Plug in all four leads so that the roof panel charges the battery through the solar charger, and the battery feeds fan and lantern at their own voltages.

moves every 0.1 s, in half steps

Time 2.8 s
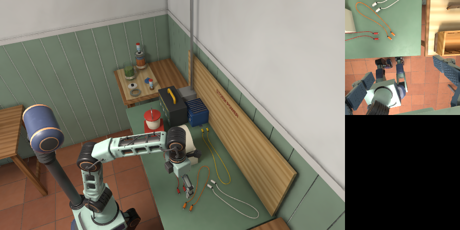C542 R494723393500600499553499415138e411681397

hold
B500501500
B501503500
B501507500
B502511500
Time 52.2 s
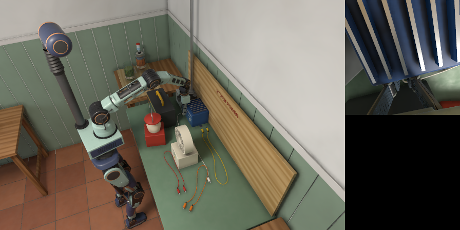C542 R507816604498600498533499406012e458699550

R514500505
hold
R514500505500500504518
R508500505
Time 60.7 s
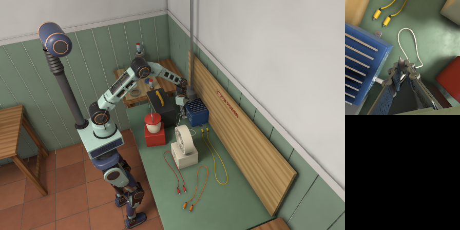C542 R505799580507599491457495410012e447675543

R462498603500478500500
R464502603500478500500
R464504605500478500500
R464508605500478500500
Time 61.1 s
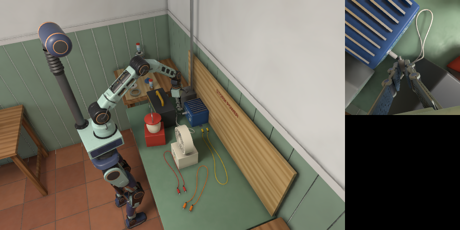C542 R497800603509599492473494404012e444679554

R462512603500476500500
R463518601500474500500
R463522597500470500500
R465528593500466500500e496550546
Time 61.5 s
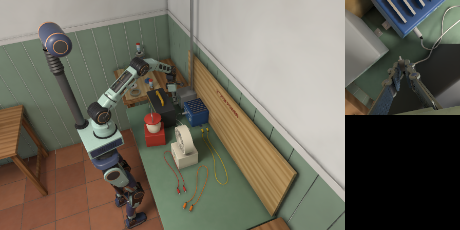C542 R490803622510599492490493401012e442687566

R471532580500466500500
R476534562500464500500
R482534547500464500500
R487534537500466500500
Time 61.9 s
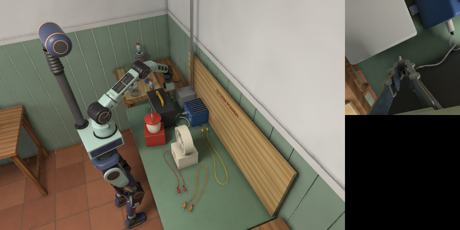C542 R484811638511599494520492402012e441697574

R494530526500470500500
R496522518500478500500
R499510508500488498500
hold
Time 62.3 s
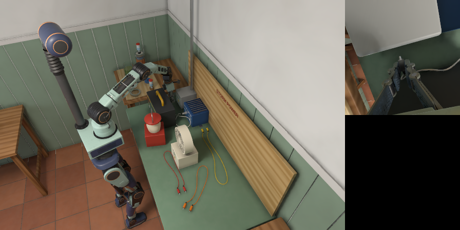C542 R483815641513599495534491406012e441702576

hold
hold
hold
hold
R508500505
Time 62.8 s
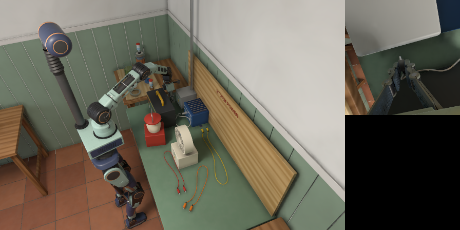C542 R483815641513599495534491406012e441702576

R513500507500502502500
R510500505
hold
hold
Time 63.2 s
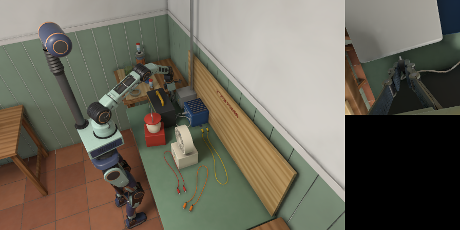C542 R485815642512599495533491406012e441704577

R500500500
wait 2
R506496497
R514492495
R516494497
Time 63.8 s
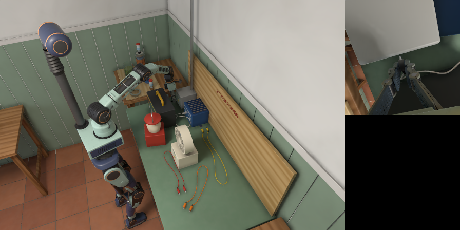C542 R487814641512599495533491406012e442704576

R512502501
R512508505
R514508505
R516504505
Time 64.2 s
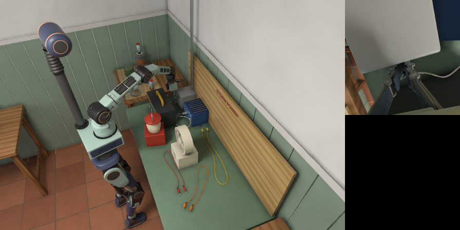C542 R490815642512599495533491406012e443708577

R518500506
R525498508
R529496513
R527496511
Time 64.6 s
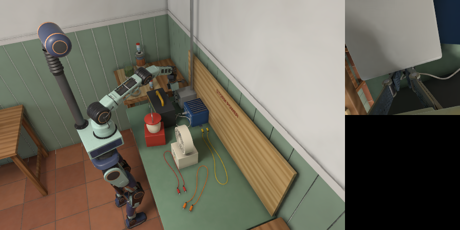C542 R491815642510599494533491406012e443713578

R521496510503498494500
R510496505
R500498502
R496498500
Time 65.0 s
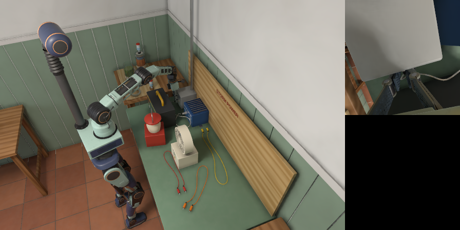C542 R492816642512599494533491406012e443711577

R492498499
hold
hold
R506496503
